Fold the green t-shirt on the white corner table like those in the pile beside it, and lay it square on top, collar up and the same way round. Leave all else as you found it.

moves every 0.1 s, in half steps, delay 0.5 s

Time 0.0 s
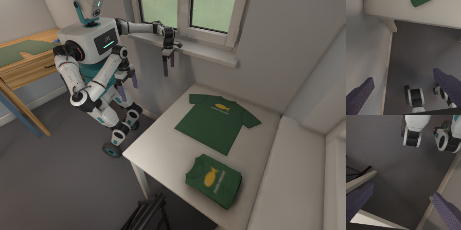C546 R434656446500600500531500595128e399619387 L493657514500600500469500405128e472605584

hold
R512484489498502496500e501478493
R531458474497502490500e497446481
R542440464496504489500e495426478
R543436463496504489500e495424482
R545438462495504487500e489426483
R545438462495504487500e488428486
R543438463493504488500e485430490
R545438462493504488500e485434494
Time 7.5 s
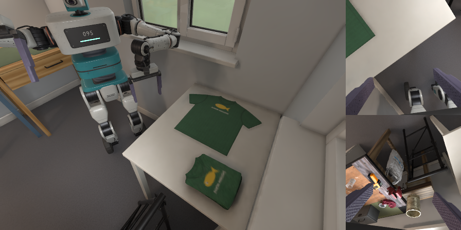C546 R369569343512587451597500524128e302550397 L460639408500600500408500461128e499588471

L503500501 B504500478
B503500492
R503500501 L503500501 B509500500
L503500501 B521500501
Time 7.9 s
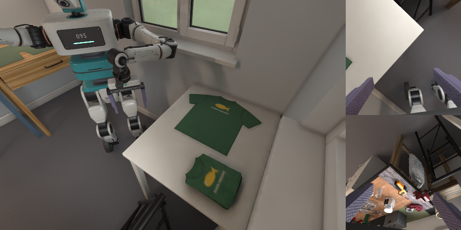C546 R345569341504587450600500508128e285550407 L445639390500600500403500477128e492588443

B535500500
B547500500
B555500501
B559500501
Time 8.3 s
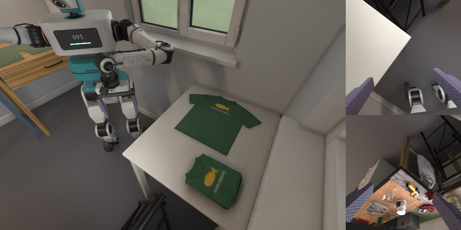C546 R337568341501587450600500502128e283550408 L440639384500600500402500482128e491588436

B559500500
B555500500
B548500500
B538500500
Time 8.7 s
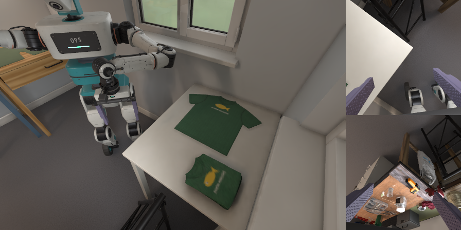C546 R340568324501586450600500502128e287550388 L443639368500600500402500482128e495588418

B525500500
B511500501
B502500505
B501500513
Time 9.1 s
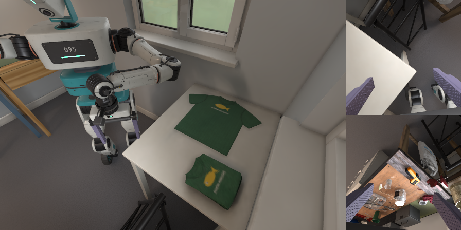C546 R346569296501587450600500503128e291550364 L448639340500600500402500482128e499588394

B503500524
R504502495 L504502498 B506500535
B508500545
B510501553
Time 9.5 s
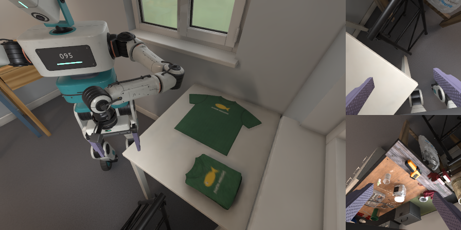C546 R347569289501587450600500503128e293550357 L450639334500600500402500482128e501588387

B511501560
R502500499 B511501567
L501502502 B512500572
B513500575
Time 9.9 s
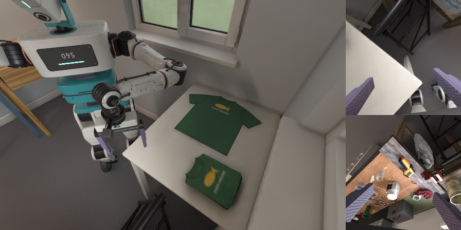C546 R361569285506587450599500511128e303550346 L459639338500600500404500473128e506588398

R503500501 B513501577
B513501577
B512501576
B512501573
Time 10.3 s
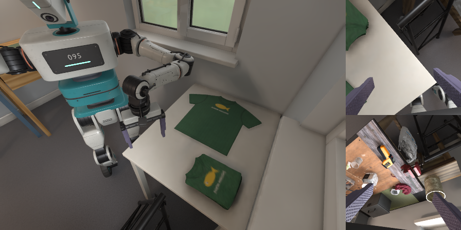C546 R399568279516587453594500533128e326550326 L483639353500600500412500452128e515588418

L500498500 B511501568
B510501562
R497500499 B509501555
B508500547
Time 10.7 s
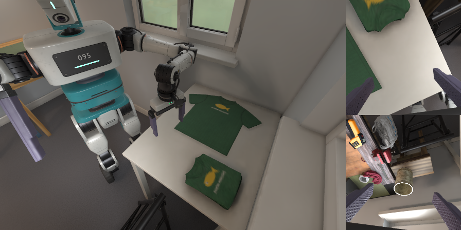C546 R435569280526587457585500552128e358550310 L501639370500600500424500435128e519588445

L499500498 B506500537
B504500527
R497498499 B503500516
R496498497 L499500498 B501500506
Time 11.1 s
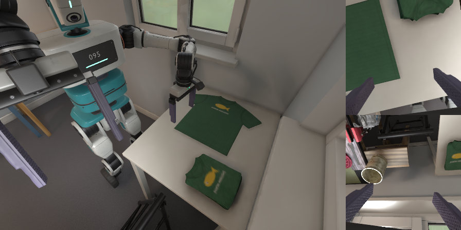C546 R468569289534587463573500568128e385550303 L515639391500600500439500421128e518588466

hold
hold
hold
hold
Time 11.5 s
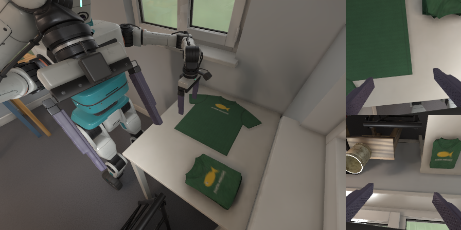C546 R484569296537587467566501576128e398550301 L520639402500600500447500415128e515588476

hold
hold
R504510516503504501494 L508500510500494500494
R510522531507510501489 L513500520501490497489
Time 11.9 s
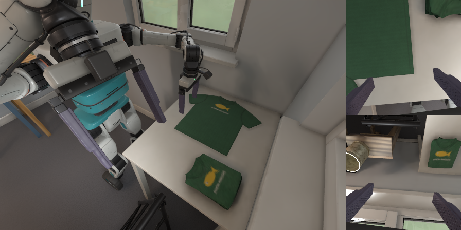C546 R484568296538587467565500576128e398550301 L520639402500600500448500415128e515588475

R513530541507512501500 L518502524501486497500
R515532544507514501494e521498509 L518502524501484497494
R513534545510516501500e522496511 L520502528502484499500
R515536549512516500495 L522504531502482499495
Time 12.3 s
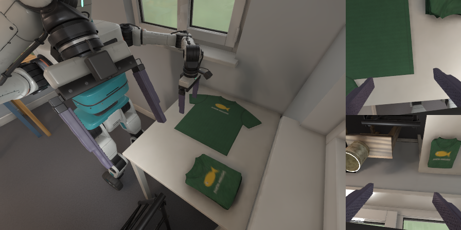C546 R485569297537587468566500575128e398550301 L521639403500600500449500414128e515588476

R517542552512516500500 L525506534501480497500
R519546556513518502494 L525506534501480497494
R519548556513520502500 L526508536501480497500
R519548556514520501495 L527510537500478496495
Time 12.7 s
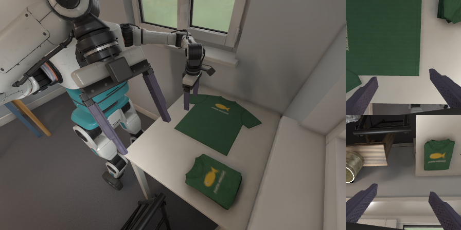C546 R488577308533589470575495566106e403550303 L526640409502600501461502408106e515588481

R519552560514520501500 L527510537502476495500
R520554562514520501494 L528510539503476496494
R520558562514522501500 L532514542503476496500
R520558562514522501494 L532516542501476497494
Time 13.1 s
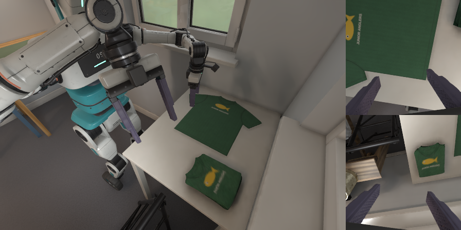C546 R493587320528592474584490553095e411552306 L532641417504600502476503403095e514588487

R522560561516522500500 L532518542501474497500
R521562559516524500495 L532518542503474496495
R521564559514524501500 L532520542503474496500
R522566561514522501494 L533520544502472495494e491496525
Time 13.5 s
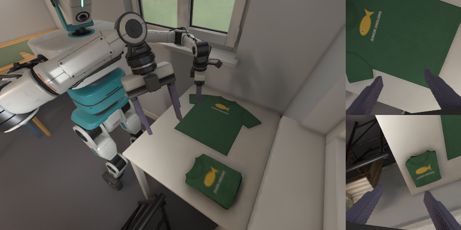C546 R497598332523595479591486539089e419557310 L538644425506600504492504400089e512589493

R522566561516524500500 L533522544502472495500
R518566558517524502495 L533522544500474496495
R520566557517524502500 L532524542501474497500
R522568556516524500494 L533526544503474496494
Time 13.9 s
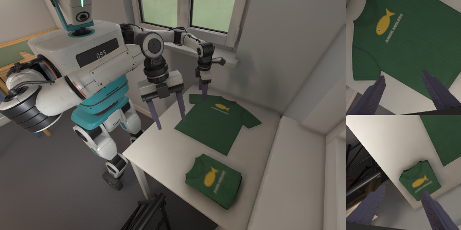C546 R502614347519597487597484518072e427563315 L546648435508599507515505401072e511590498

R521568555516524500500 L532526542502474495500
R520566553516522500495 L531526540502474495495
R519566551515522499500 L530526543503474496500
R518566549513524500494 L531526540501474497494
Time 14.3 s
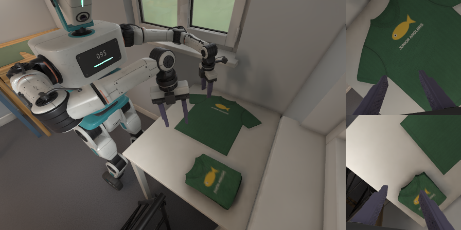C546 R506627359516599495599484500067e434571320 L552653444509599509533505406067e509590503

R517564548514522501500 L530526538500476496500
R519562547514520501495 L528526539502478495495
R517562543510518501500 L527528537500480496500
R514558538506516503500 L526528531499484498500
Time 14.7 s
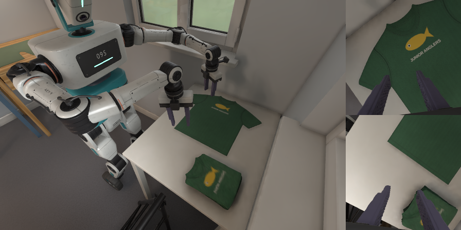C546 R511644372515599504596486478050e439580326 L560660454509599512554505416050e508592505

R508534523504510503500 L515518519499490498500
R504510507 L505506504
hold
hold
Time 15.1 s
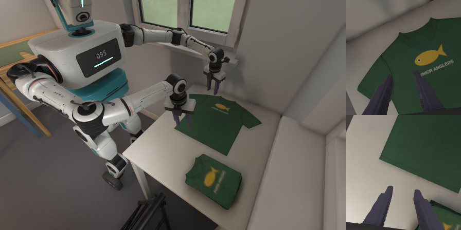C546 R515656381515598510593490463045e442589333 L566665461510599514566504425045e507593506

R506518515501504502500 L509510513500496500500
R511536528502510504500 L517520527499490498500
R513552536503514505500 L521532534497486499500
R512560534505514504500 L524540535497484499500e500508496
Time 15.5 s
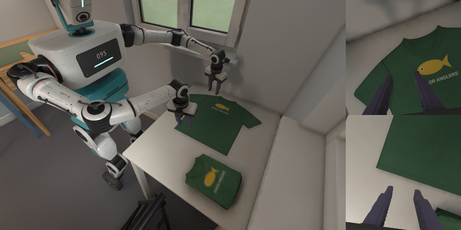C546 R516661384514598511591492459045e444592336 L568667464510599514569503428045e507594506

R513564532505514504500 L521548530497486499500e501508493
R510564526505516504500 L517550527498486496500
R507560521504512503500 L514550522498488496500
R505550513501508502500 L511544512499492498500
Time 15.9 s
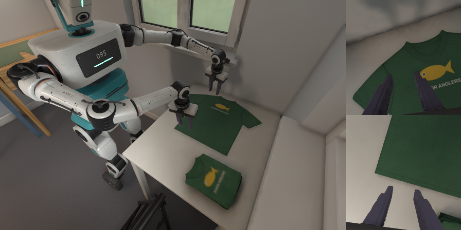C546 R518668389512599512588495453045e446595343 L571671469509599514574502433045e506595506

R503528505500504500500 L507524505
R501508502 L502506504
hold
hold
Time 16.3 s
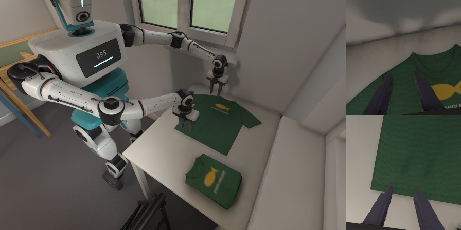C546 R520682395510598514583500444045e447602353 L575682475509599513581500441045e507598504

hold
R500502500 L500502500
R500504500 L500504500
R501506502 L500506500
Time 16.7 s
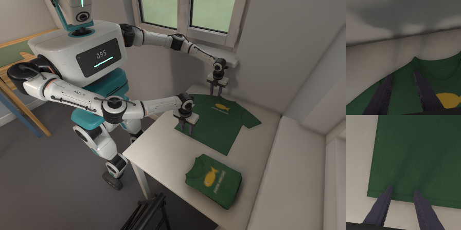C546 R521686396510598514582500443045e447603356 L576685476509599513582500442045e507600503

R501506502
R501504502 L502502499
R500504500 L502504499
L500504500
R502502499 L499506503
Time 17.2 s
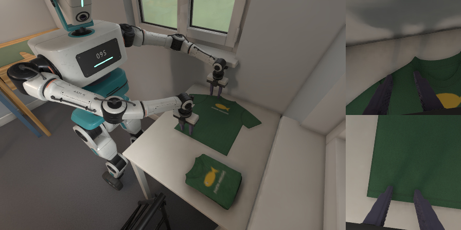C546 R521686396510598514582500443045e447604356 L576686476509599513582500442045e507600503

R501502502 L501506502
R501504502 L500506500
L501508502
R500504500
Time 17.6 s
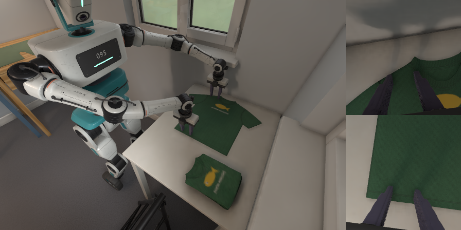C546 R521687396510598514582500443045e447604357 L576687476509599513582500442045e507600502

R500506500
hold
hold
R500506500500500500493 L501508502500500500493
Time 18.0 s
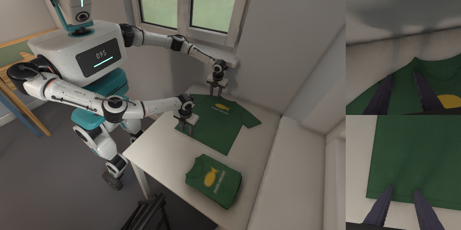C546 R521687396510598514582500443045e447604357 L576688476509599513582500442045e507601502

hold
hold
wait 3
R502506499500500500495 L501508502500498500495
hold
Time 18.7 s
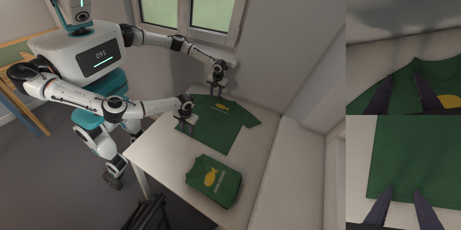C546 R521687396510598514582500443038e447604357 L576688476509599512582500442039e507601502

hold
hold
R500506500500500500495 L500508500500500500495
hold
hold
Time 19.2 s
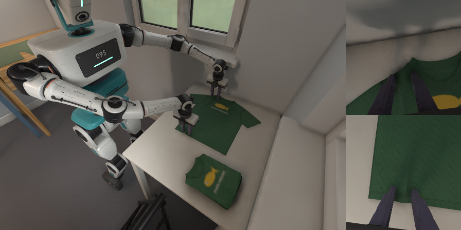C546 R521687396510598514582500443033e447604357 L576688476509599512582499443034e507601502

hold
R502508499500502500495 L500508500503500501494
hold
R500506500 L499506503500500500500
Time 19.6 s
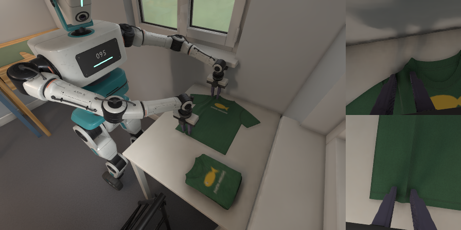C546 R521687396510598514582500443029e447604357 L576688476509599512582499443029e507601502

hold
R500506500501500502495 L500508500500500500496
hold
hold
R500508500
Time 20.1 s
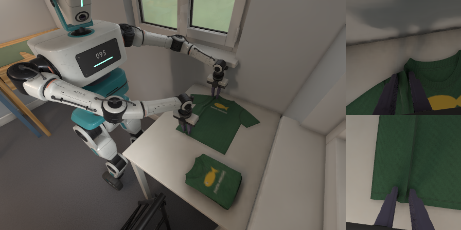C546 R521687396511598514582500442024e447604357 L576688476509599513582500443023e507601502

R500508500500500500494 L499508503500500500494
hold
hold
L501508502501500502500
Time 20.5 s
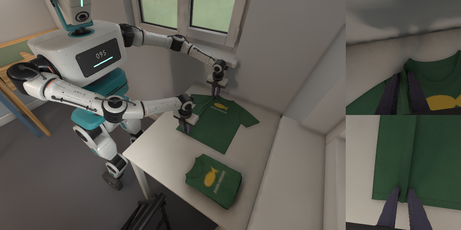C546 R521687396510598515582500442019e447604357 L576688476510599513582499443020e507601502

R499508498498500501496 L501508502501500502495
hold
R501506497
hold
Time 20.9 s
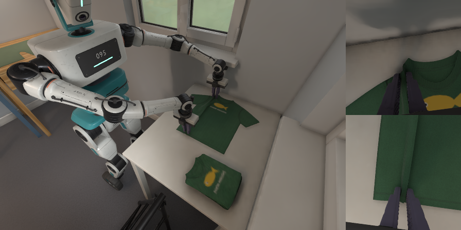C546 R521687396510598515582500442014e447604357 L576688476510599512582499443014e507601502

R499508498500500500496 L499508503500500500497
hold
R499508498500500500503
hold
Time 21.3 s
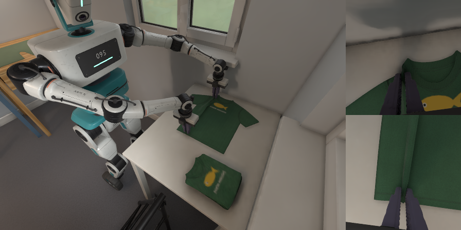C546 R521687396510599514582500442010e447604358 L576688476509599512582500443009e507601502

R499508498501500502495
L499508503501500502490
hold
hold
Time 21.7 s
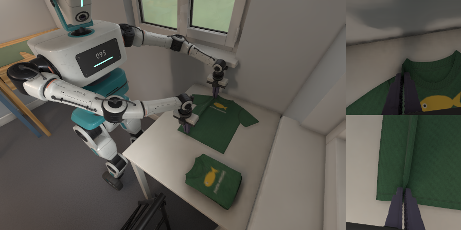C546 R521687396511598514582499442005e447604357 L576688476510599512582499443005e507601502

hold
hold
hold
hold
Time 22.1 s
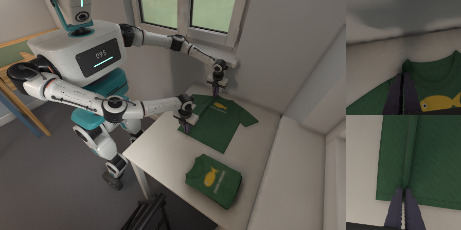C546 R521687396510598515582500442003e447604357 L576688476509599512582499443004e507601502

R496494497 L496494500
R494478497 L493478499
R493464495 L492464498502500499500
R488458495498500501500 L491456496
R486456496 L488454495
R485452494 L487454493501500502500
R484450495 L485450493
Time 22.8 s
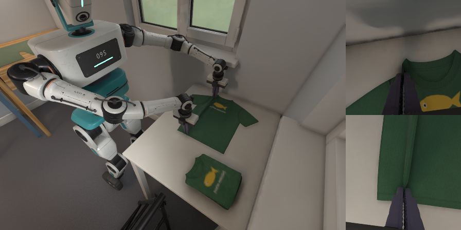C546 R520684396510598514582500442003e447603355 L575685476509599513582500443004e506600503

R479448495 L482448492
R476446493 L480446493
R473446492501502502500 L475446491501502502500
R468446492 L471444489
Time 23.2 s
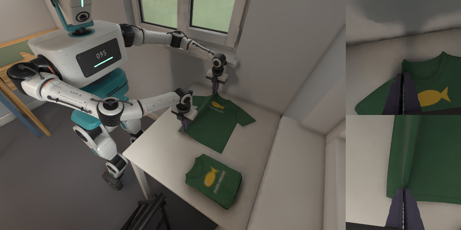C546 R517674395510599514582499442003e447599348 L573674474510599513582500442004e506596507

R464444492 L468444488500502500500
R458444491500502500500 L466446487
R456444490 L463444486499502503500
R453444489499502503500 L459444484499502503500e495478512
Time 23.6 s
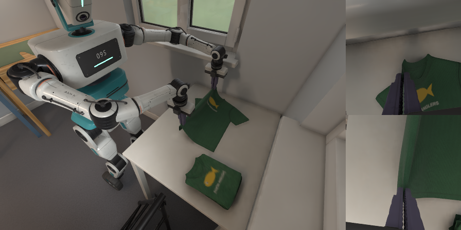C546 R513663394510599514581500442003e445593340 L568664473509599514581500442004e504592511

R451444490 L456446486501502502500
R449446489499502503500 L455446484
R448446488501502502500 L455446484500502500500
R447446486 L452446483
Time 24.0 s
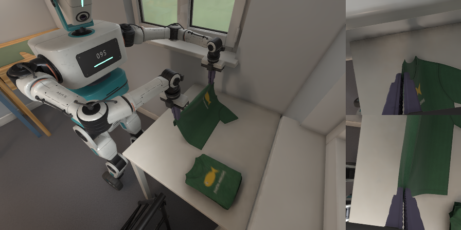C546 R504651392511598514581499441003e442588331 L561651470510599513581500441004e502588515

R447446486501502502500 L449446482501502502500
R447448486 L449448482
R447450486 L452448483
R447450486498502501500 L450452484499502503500
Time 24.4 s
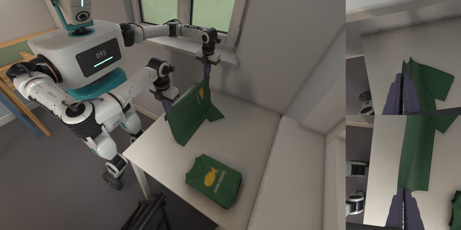C546 R492638389511598513580499440003e437582323 L551639466510599513580500440004e501584518

R445452487 L449452482e505478497
R445454487e486488492 L449454482e504466498
R447456486e478482480 L449456482501502502500e499456498
R448458488501502502500 L451458481e499454498
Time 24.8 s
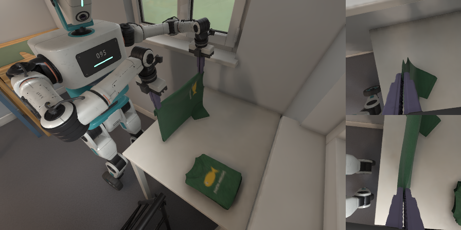C546 R479625386511598514579500439003e431577317 L538625462510599513579500439004e501582518

R446458489 L452460483e501458493
R448462488499502503500 L453462485500502500500e499462494
R450464488 L455464484e500462491
R451466490501502502500e473472485 L456466483499502503500e498464492
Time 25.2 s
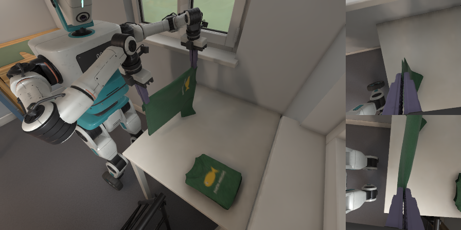C546 R468616383511599513578499438003e426572312 L528616459510599513578500438004e501575518

R453468489e463460482 L457470485499502503500e499468489
R454472491500502500500e465462485 L460472485500502500500e499470489
R457474492e471474489 L463474486500502500500e499472489
R459476493499502503500 L466474487e500476488
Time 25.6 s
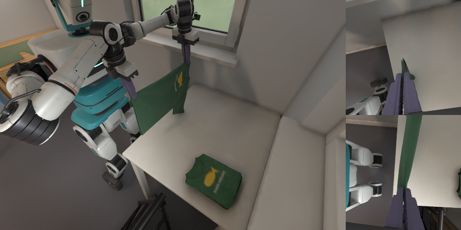C546 R455606381511599513577499437003e421567308 L516607455511599513577500437004e501566517

R464478492499504503500 L468478488501502502500e500476488
R467480493 L471480489501504502500e498474492
R471482493 L475482491e494474494
R482490496 L485490494e495482498
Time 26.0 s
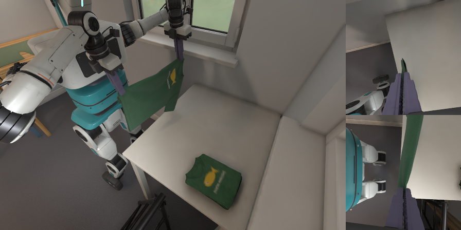C546 R446601379512598513577499436003e413560305 L509601452511599513577500436004e501559515

Le497492499
hold
hold
hold
